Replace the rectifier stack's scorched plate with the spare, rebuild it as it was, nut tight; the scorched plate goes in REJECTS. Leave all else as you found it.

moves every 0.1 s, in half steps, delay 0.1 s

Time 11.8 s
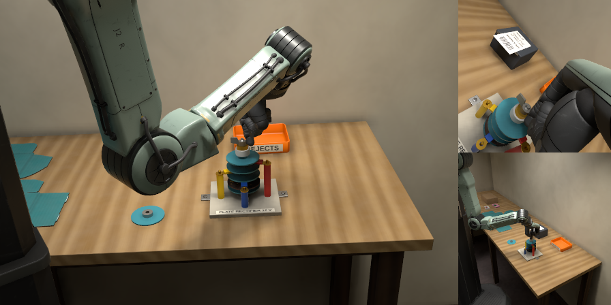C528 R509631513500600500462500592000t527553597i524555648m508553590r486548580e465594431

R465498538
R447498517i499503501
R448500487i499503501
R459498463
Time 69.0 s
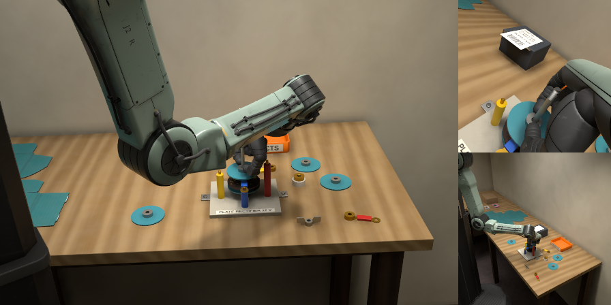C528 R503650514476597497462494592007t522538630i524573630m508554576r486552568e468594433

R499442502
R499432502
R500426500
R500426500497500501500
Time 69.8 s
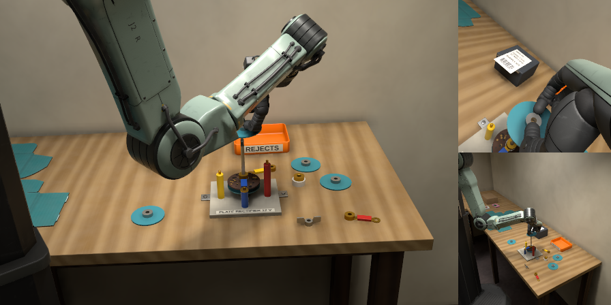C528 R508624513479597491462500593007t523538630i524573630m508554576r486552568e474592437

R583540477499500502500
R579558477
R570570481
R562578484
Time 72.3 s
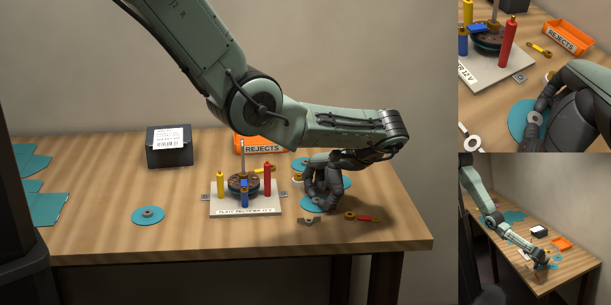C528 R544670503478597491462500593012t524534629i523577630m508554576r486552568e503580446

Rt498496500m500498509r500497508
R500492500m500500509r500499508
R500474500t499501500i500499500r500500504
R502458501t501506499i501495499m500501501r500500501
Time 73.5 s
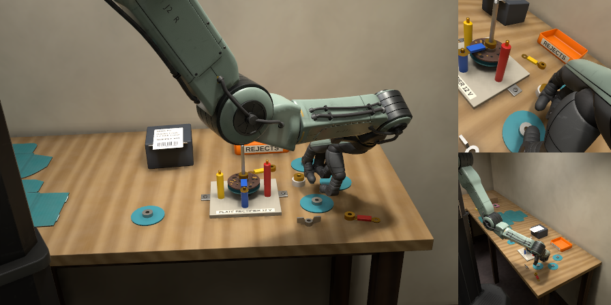C528 R544660503478597491462500593015t522532629i523581630m508552590r486549580e499583444

Rt500480518i501523519m498512535
Rt501469519i504536516m498544555
Rt500463510i505534506m500561546
Rt498475502i507519500m502554523
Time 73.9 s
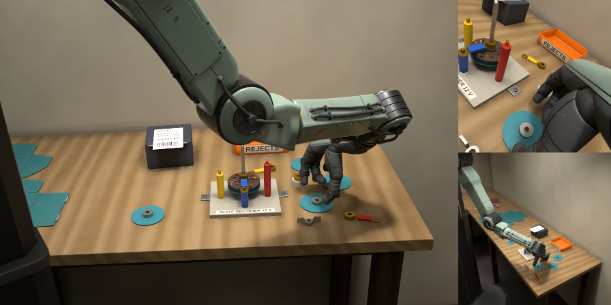C528 R544660503478597491462500593084t523500649i526618650m506590645r486549580e499583444

Rt497488499i505507499m502534505
Rt497496499m501517501
Ri501500500
hold
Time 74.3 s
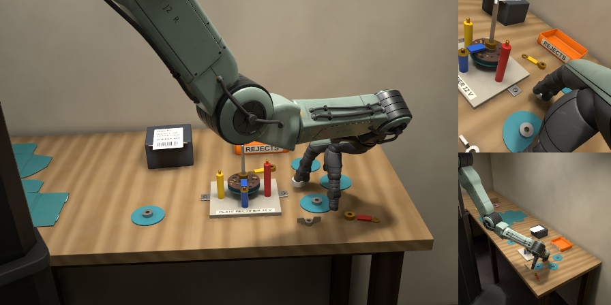C528 R544660503478597491462500593115t520488648i531622650m508625650r486549580e499583444

R496496500t500506501i500498500m500497500
R487484502501498498500t500510501i500494500m500493500
R482476504501496498500t500511501i500492500m500490500
R481474505501496498500t500510500i500493499m500489500
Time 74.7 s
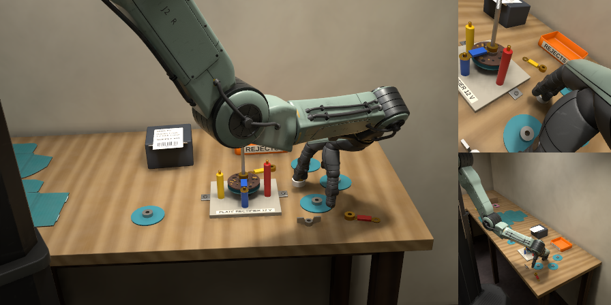C528 R542657503479597491461500592101t520497649i530616651m508619650r486549580e496584443

R478472506501496498500t500510500i500492499m500489500
R478470506502496496500t500511500i500491500m500489500
R479470505502496496500t500511500i500490500m500489500
R477470505503496499500t500511500i500490500m500489500
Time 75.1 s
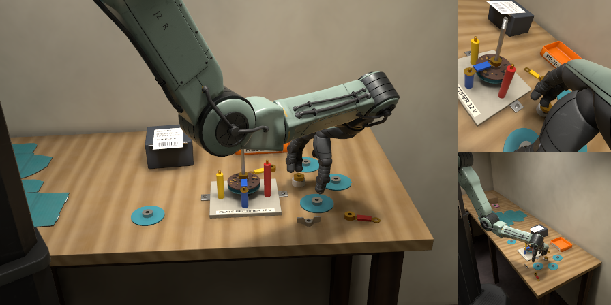C528 R537650505482598492458500591076t520510649i530605650m508605650r486549580e490587441

R477468505503494499500t500509500i500489500m500489500
R477468505501494498500t500509500i500489500m500489500
R476468507501496498500t500509500i500489500m500489500
R474468506501496498500t500509500i500489500m500489500
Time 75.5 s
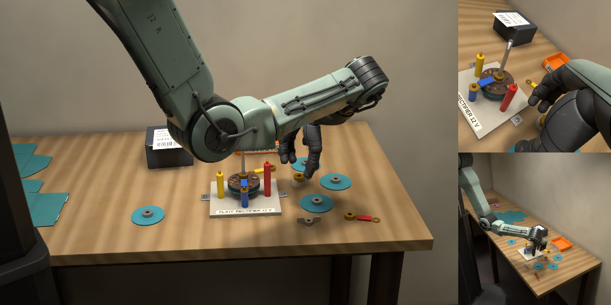C528 R532643506484599493455499589051t520521649i530591650m508591650r486549580e486589440

R475468504502494496500t500509500i500489500m500489500
R477468505502494496500t500508500i500494500m500494500
R476470507501496498500t500504500i500495500m500496500
R473470508503496499500t500500499i500498500
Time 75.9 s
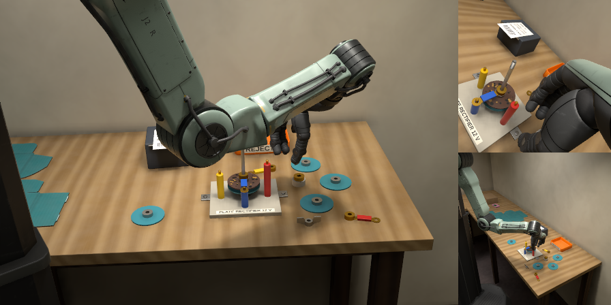C528 R526636507488599493451500587031t520531649i530581650m508581650r486549580e482590440

R471472507504494497500t500505499i500495499m500496499r500500499
R469472506502494496500t500502500i500499500m500499500r500499500
R469474506502494496500i500501500
R468476508502494496500
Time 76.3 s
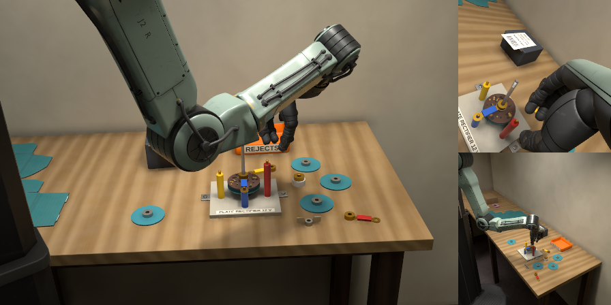C528 R520629509491599495447499585027t520533649i530579650m508579650r486548580e478591439

R468478508502492496500m500501500
R466480508504492497500r500501500
R466482508505492496500
R466484508503492495500
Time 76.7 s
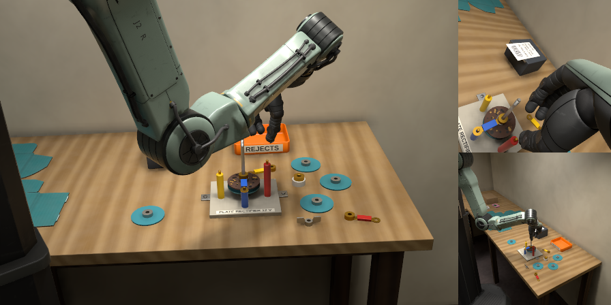C528 R513625511495600497442499582028t520533649i530580650m508580650r486548580e474592438

R467488507502492496500
R469492506504492497500
R474496506504494497500
R476498507502494496500
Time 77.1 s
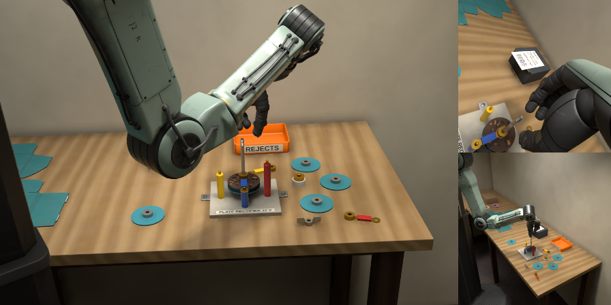C528 R506623513498600499438500578028t520533649i530580650m508580650r486549580e471593437

R479508505502490496500
R489534503501480498500
R497556501500474500500
R502566501502470501500
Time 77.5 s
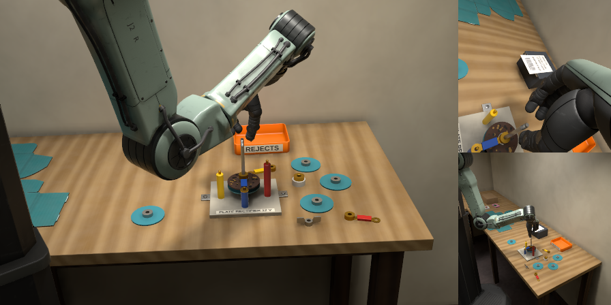C528 R503628513500600500429500571028t520533649i530580650m508580650r486549580e470593437

R503570499502468501500
R500570500500468500500
R500566500500470500500
R500556500500476500500
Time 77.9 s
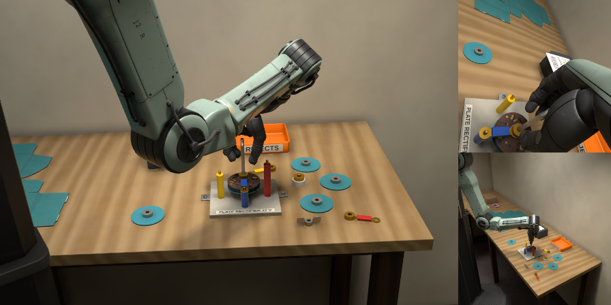C528 R503645513499600500413499549028t520533649i530580650m508580650r486549580e474592441

R500544500501484498500
R500534500501492498500
R500524500
R500510500
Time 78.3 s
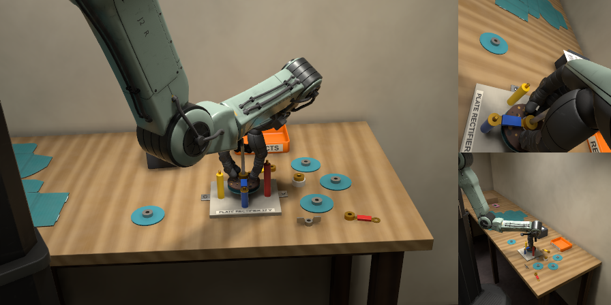C528 R503653513500600500409500542027t520533649i530580650m508580650r486549580e475591443

Rt499499500
Rt499501500i500499500m500498500
Rt499505500i500495500m500495500
Rm500495500
Rt500505500i500494500m500494500
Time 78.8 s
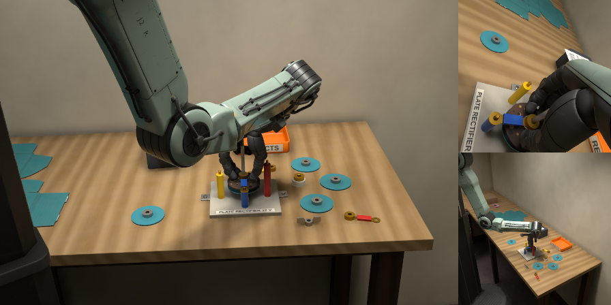C528 R503654513500600500410500543022t519536649i530577650m508576650r486549580e475591442

Rt500505500i500494500m500494500
Rt500505500i500494500m500494500
Rt500502499i500498499m500498499
Rt501509497i499496498m500496497r500500498
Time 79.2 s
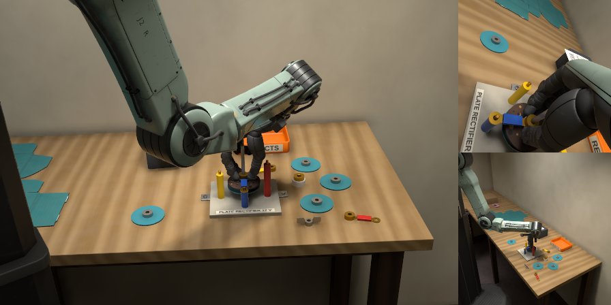C528 R503653514500600500410500543014t519539649i531572651m508572651r486549580e475591442

Rt502516494i499493497m500493496r500500496
Rt502519494i499491497m500491496
Rt502517494r500500496
Ri498491497r500500497
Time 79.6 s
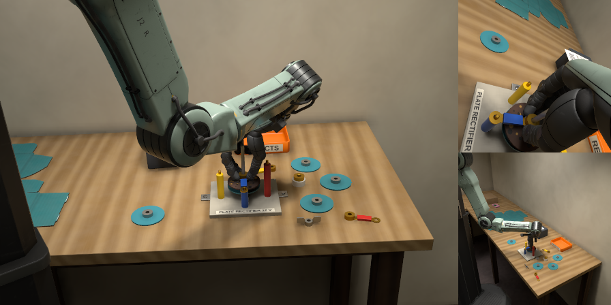C528 R503654514500600500409500543011t520542648i531572650m508571650r486549576e475591443

Rr500500497
Rr500501497
hold
Rr500501497
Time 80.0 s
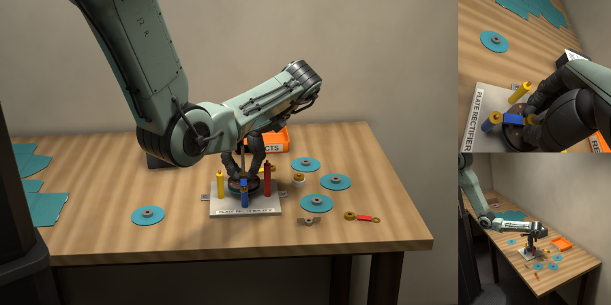C528 R503654514500600500409500543011t520542648i531572650m508572650r486549572e475591443

R500488500
R500472500r500501497
R500456500500512500500
R501444498500526500500
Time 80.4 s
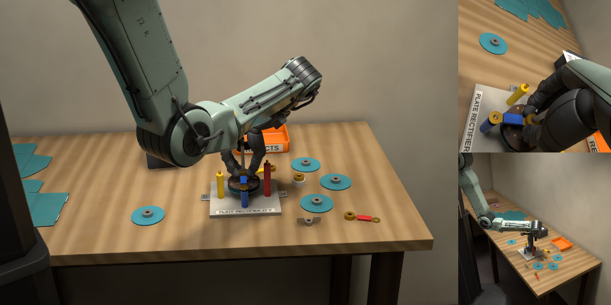C528 R503651514500600500409500542011t520542648i531572650m508571650r486550570e475591442

R499438497500532500500m499491496r500501499
R498436499500534500500
R498434499499536502500
R500434500499536502500
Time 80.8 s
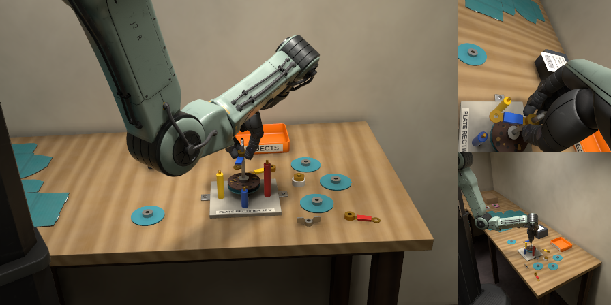C528 R503635513500600500424500565010t520542648i531572650m508571650r486552568e470593437

R513440498500526500500
R531446494500514500500
R557476488
R580516483
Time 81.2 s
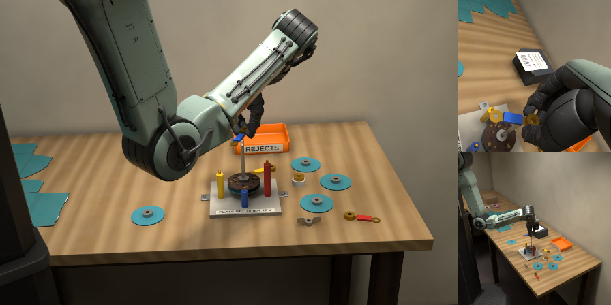C528 R506623513500600500436500577010t520542648i531572650m508571649r486552568e471593436

R587546484
R582560484
R572570485
R565576486
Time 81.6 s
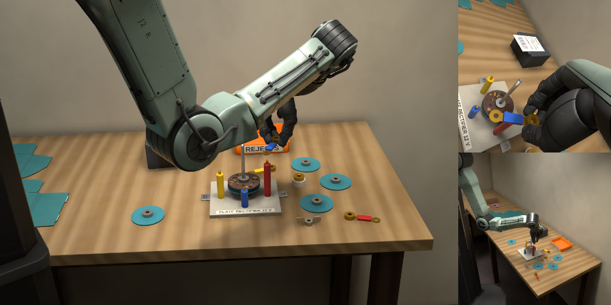C528 R524632509499600500436499577010t520542648i531572650m508571649r486552568e480591439

R562580486
R561580488
R557574488
R548566488
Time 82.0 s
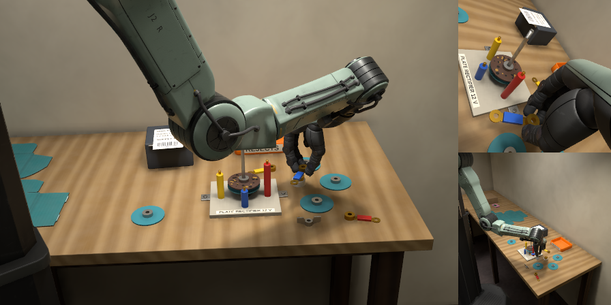C528 R538649506499600500436499577010t520542648i531572650m508571649r486552568e489587442

R529540493
R508512498
R500500500
hold
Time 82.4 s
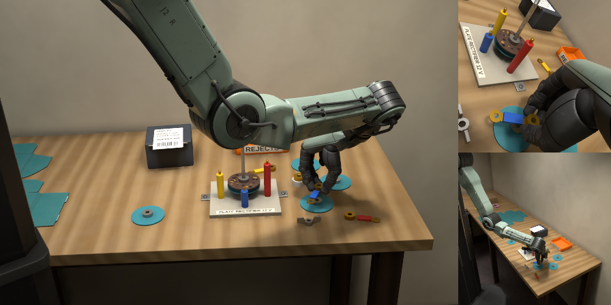C528 R545658504499600500436499577010t520542648i531572650m508571649r486552568e495584443

Rt500516495
R500512500498500504500
R502524501498500508500
R502526501
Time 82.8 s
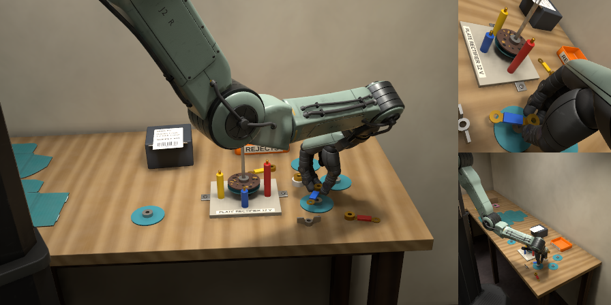C528 R545660504498600499436499577010t519542648i531571650m508571649r486552568e498583445

R502520501
R498512499
hold
R500502500
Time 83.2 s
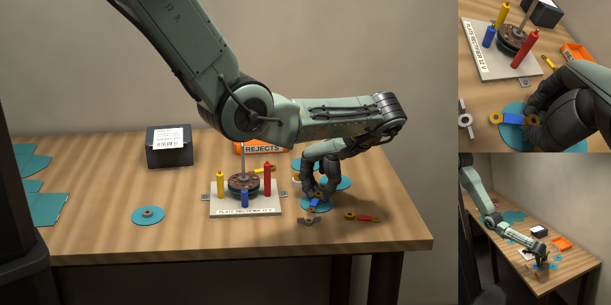C528 R545664504496600499436498577010t519542648i531571650m508571649r486552568e499582445

hold
Rt501514496i499492498m500493497
Rt500506499i499497499m500497499
R500504500t500499500i500501500m500501500
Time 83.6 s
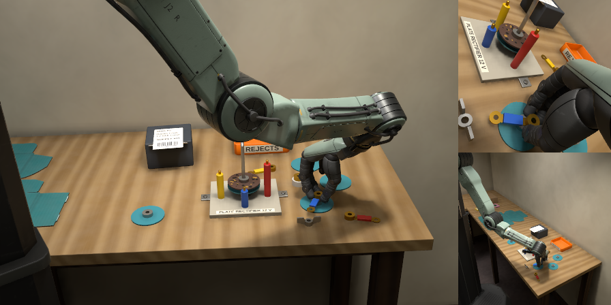C528 R545664504496600499436498577011t519541648i531571650m508571650r486552568e499582445

hold
Ri500501500m500501500
Rt500500499i500501500m500501500
Rt500498500i500502500m500502500
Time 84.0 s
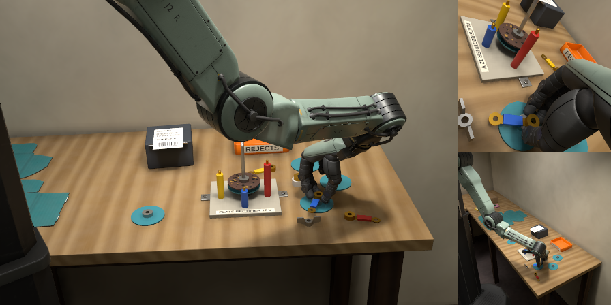C528 R545664504496600499436498577014t519539648i531573650m508573650r486552568e499582445

Rt500495500i500506500m500506500r500499502
Rt501493501i499506500m500506500r500498506
Rm500504500r500499506
R500498500t501495501i500501500r500499507
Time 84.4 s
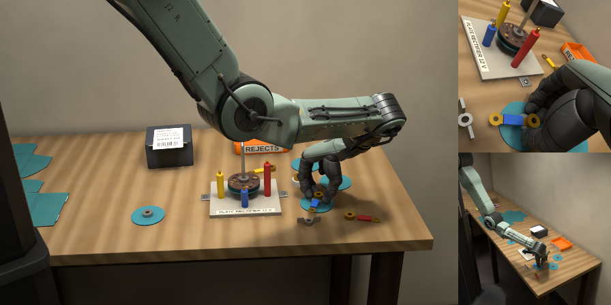C528 R545664504496600499436498577025t519535648i531579650m508579650r486550572e499582445

R500476500r500499506
R500448500t500499500
R500454500t500502500i500499500r500499503
hold
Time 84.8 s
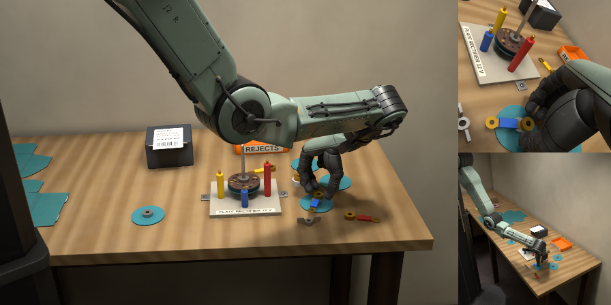C528 R546657504497600499436498577029t520531649i531579650m508579650r486549578e497584444

hold
hold
hold
hold
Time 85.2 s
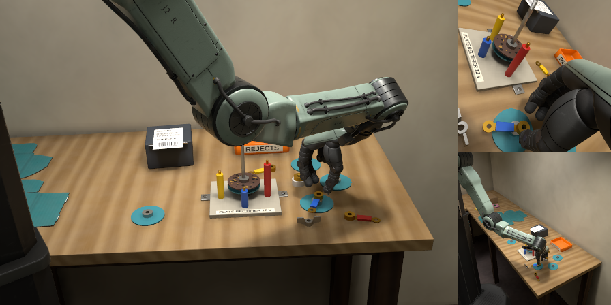C528 R545656504496600499436498577026t520533649i531578650m508579650r486548580e497583444

Ri500501501
Rt499492502i499511503m499492495
Rt499476502i497527503m499479477
Rt499463500i495537499m499477459
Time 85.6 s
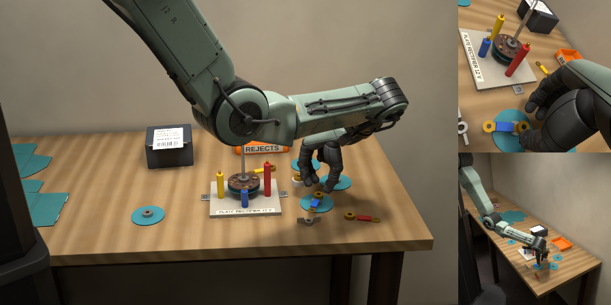C528 R545656504496600499436498577031t519529650i530585652m507574646r486548580e497583444

Rt500463497i492534496m500484451
Ri492521495m501495466
Rt501488497m501497486
Ri497502499m501499494
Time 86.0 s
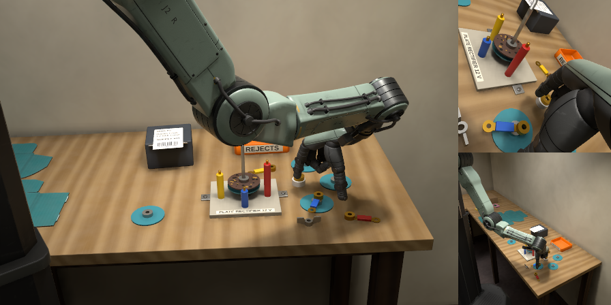C528 R545656504496600499436498577080t519489648i521624649m507553594r486548580e497583444

hold
Rm500501497
hold
hold
R498498499t500503501i500497501
